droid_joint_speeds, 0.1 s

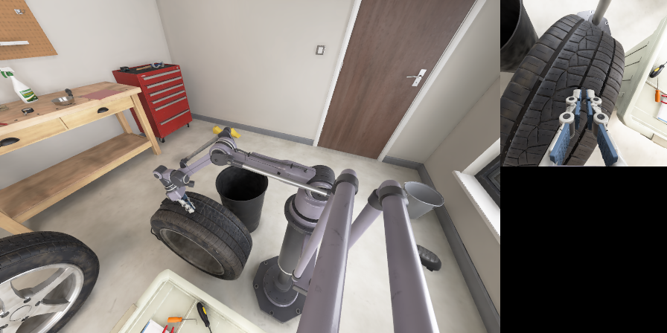R joints -7 81 130 1 114 -22, 527 72 688, -41 -4 -91, -45 88 17, 7. Camera 37 403 1396, 33 -69 -64, -90 -43 0

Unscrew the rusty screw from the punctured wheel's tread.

[-0.01, -0.01, 0.04, 0.01, 0.00, 0.02, 0.92]
